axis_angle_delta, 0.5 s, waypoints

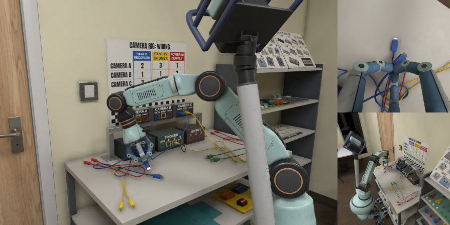R 395 265 915, -26 -27 -93, -12 96 -25, 1, tips 0 -9 133, 5 3 131, -8 6 133. Base. Camera -403 773 1296, 77 -61 -20, -62 -79 0

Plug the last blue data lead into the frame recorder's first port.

position: 2.6 0.2 1.3; rotation: -0.18 -0.58 -0.80 38.8; gripper: 0.0; thumb: 0.0 0.4 -0.3; index: -0.3 -0.2 -0.2; middle: 0.7 -0.6 -0.6
